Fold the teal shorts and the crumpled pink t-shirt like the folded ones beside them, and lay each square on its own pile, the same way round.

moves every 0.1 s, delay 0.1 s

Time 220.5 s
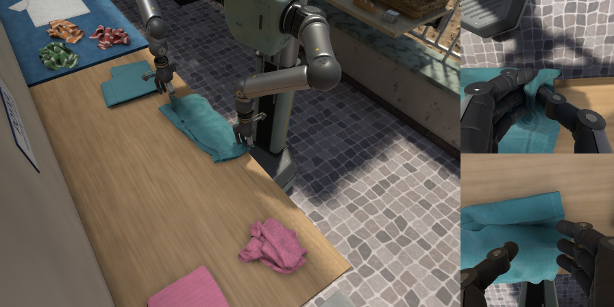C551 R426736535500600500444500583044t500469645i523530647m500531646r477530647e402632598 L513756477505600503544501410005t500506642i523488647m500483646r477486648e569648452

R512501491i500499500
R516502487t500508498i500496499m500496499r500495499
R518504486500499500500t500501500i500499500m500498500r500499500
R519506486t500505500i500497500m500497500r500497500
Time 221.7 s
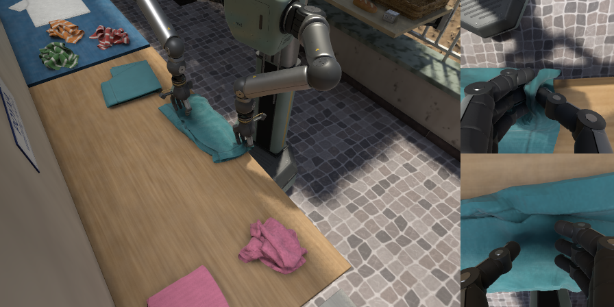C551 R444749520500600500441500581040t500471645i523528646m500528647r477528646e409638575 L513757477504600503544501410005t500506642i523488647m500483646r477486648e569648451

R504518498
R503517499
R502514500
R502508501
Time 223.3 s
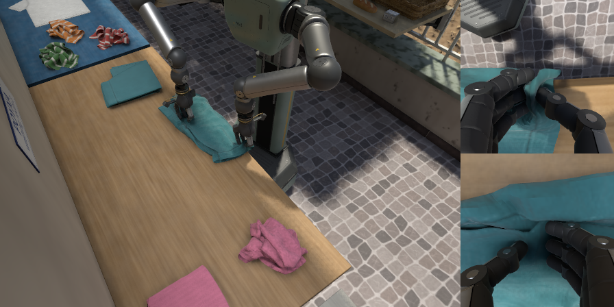C551 R446758519500600500441500581016t500482645i523516646m500516647r477516647e411646571 L513757477504600503544501410005t500506642i523488647m500483646r477486648e569648452

Rt500530483i500484494m500482493r500483493
Rt500524486
Rt500518490i500491497m500486495r500492497
Rt500514493i500497499m500486495r500497500
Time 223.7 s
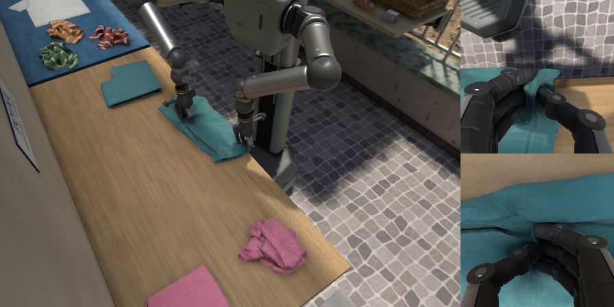C551 R446758519500600500441500581000t500496639i523504642m500512645r477502641e411646571 L513756477504600503544501410005t500506642i523488647m500483646r477486648e569648452

Rt500510496i500499501m500487496r500500502
Rt500507497i500501501m500488496r500502502
Rt500503499i500503502m500490497r500504502
Rt500500501i500503502m500491498r500504503
Rt500498502i500504503m500493499r500505503
Rt500497502i500504502r500504502
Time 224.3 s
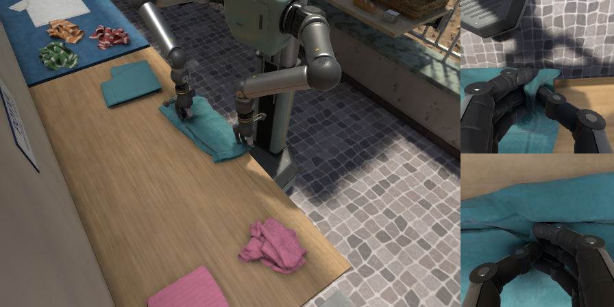C551 R446758519500600500441500581000t500496641i523505644m500513647r477504644e411646571 L513757477504600503544501410005t500506642i523488647m500483646r477486648e569648452

Rt500497502
Rt500497502r500502501
Rm500496499
Rt500498501m500498499
Ri500501501
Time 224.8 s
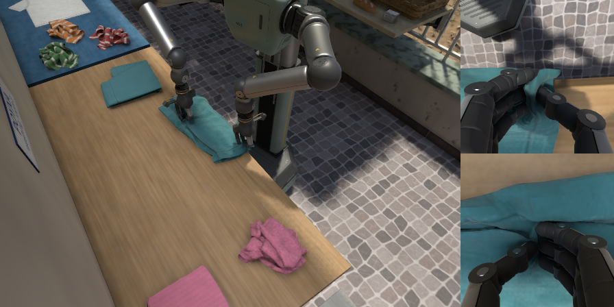C551 R446758519500600500441500581000t500491644i523509646m500509647r477507646e411646571 L513757477504600503544501410005t500506642i523488647m500483646r477486648e569648452

hold
Rt500513493i500503501m500490494r500504501
hold
Rm500489494
Rm500488493
Rm500487493
hold
Rm500486493
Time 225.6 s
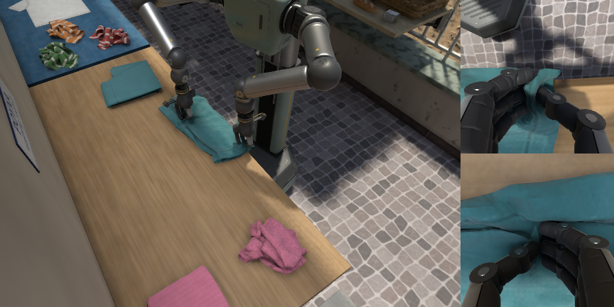C551 R446758519500600500441500581000t500495642i523511647m500510645r477511647e411646571 L513757477504600503544501410005t500506642i523488647m500483646r477486648e569648452

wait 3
R500496501
R499492501
R498489501
R498488501
R499489501
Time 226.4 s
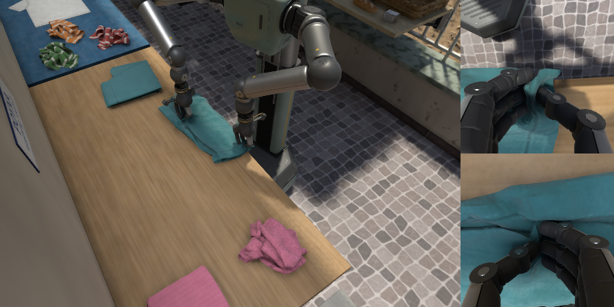C551 R446755519500600500441500581000t500495642i523512647m500510645r477511647e410644571 L513757477504600503544501410005t500506642i523488647m500483646r477486648e569648452

R499491501
R499494501
hold
hold
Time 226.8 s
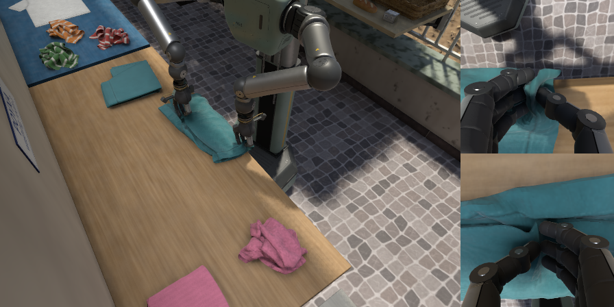C551 R445752519500600500441500581000t500495642i523512647m500510645r477511647e410642573 L513756477504600503544501410005t500506642i523488647m500483646r477486648e569648452

hold
Lt500512503i500496500m500502500r500499499
Lt500518503i500492500m500498500r500495498
Lt500523502i500489500m500494500r500491498
Lt500524500i500489500m500488500r500487499
